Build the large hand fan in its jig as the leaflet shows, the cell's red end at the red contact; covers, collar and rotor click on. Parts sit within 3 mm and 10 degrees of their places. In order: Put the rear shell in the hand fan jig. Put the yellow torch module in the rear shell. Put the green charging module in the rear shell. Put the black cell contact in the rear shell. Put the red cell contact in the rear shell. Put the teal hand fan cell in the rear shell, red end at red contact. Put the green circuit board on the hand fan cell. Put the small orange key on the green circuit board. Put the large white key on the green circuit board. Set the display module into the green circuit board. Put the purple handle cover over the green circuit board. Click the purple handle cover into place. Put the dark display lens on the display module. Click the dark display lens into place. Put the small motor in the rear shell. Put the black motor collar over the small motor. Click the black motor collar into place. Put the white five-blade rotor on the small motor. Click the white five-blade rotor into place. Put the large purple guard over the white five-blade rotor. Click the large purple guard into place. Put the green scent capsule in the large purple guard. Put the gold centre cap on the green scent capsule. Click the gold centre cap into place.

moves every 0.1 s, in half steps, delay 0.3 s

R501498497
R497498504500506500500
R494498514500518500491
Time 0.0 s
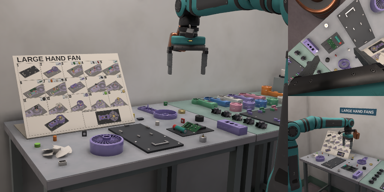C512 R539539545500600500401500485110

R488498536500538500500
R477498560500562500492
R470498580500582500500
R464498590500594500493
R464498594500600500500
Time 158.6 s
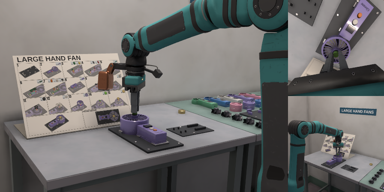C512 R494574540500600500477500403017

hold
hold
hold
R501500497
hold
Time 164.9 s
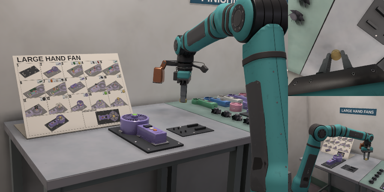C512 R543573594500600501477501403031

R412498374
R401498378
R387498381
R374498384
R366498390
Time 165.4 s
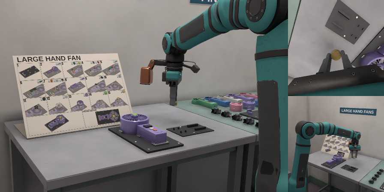C512 R529573569501600500477501403031

R368498401
R391498424
R423498448
R458500473
R483502489
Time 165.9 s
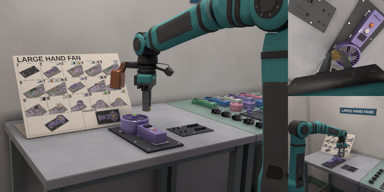C512 R502573545501600500477501403031

R495502496
hold
hold
R502498499
hold
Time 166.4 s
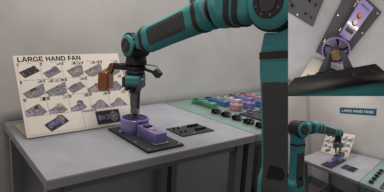C512 R494574540500600500477500403031

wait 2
R502498499
R504500500
R504502498
R504504498
R502504499
R502506499
R502508499
R502510499
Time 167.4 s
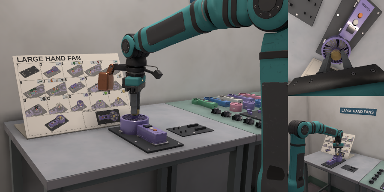C512 R494574540500600500477500403031

R502510499
R502510499
hold
hold
hold
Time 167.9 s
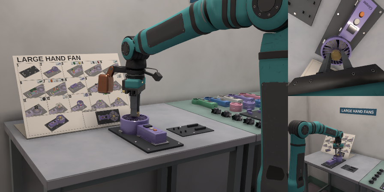C512 R494577541500600500477500403031

R504500498500500500510
R504500498500500500509
hold
hold
R501492497
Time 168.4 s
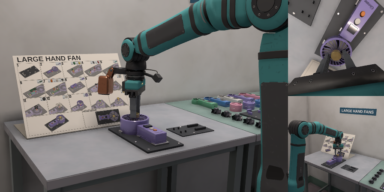C512 R494578541500600500477500403040

R501486497
R501478497
R502474499
R502476499
R500482500501500502500
hold
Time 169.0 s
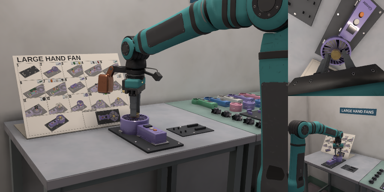C512 R494576540501600500477500403040

R502494499
hold
R502496499500500500472
hold
hold
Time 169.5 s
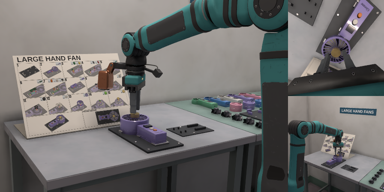C512 R494573541500600500477500403040

hold
R504502498
R504508498
R504516498
R502522499
R501526497
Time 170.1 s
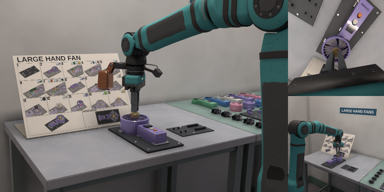C512 R494573541500600500477500403012

R501534497
R502540499
hold
R502532499
R502518499
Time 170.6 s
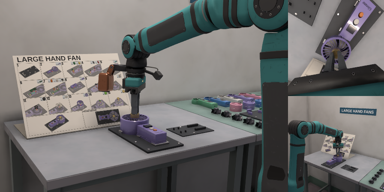C512 R494575540500600501477501403012

R502508499
R502502499
R502500499
R501498497
hold
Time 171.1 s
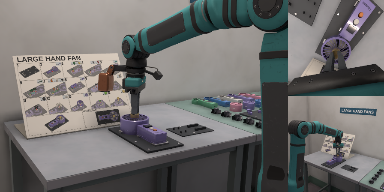C512 R494575541500600500477500403012

hold
R501484497
R503468496500500500507
R509438486
R518416474500500500540
R527400458500500500540
R534400453500500500530
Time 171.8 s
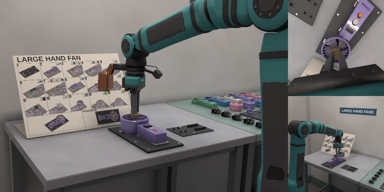C512 R494573540500600500477500403019

R527416461
R517438477
R507464492
hold
hold
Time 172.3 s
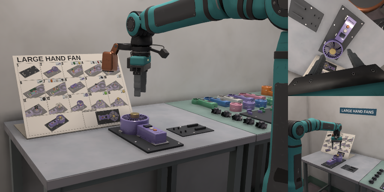C512 R499554533500600500477500403070

hold
hold
hold
hold
hold
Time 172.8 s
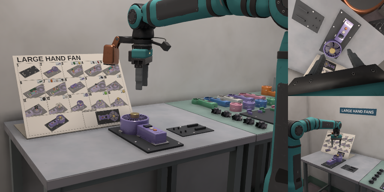C512 R500550532500600500477500403070

hold
hold
hold
hold
hold
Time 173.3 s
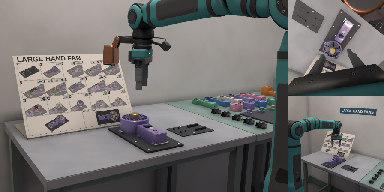C512 R500550532500600500477500403070

done
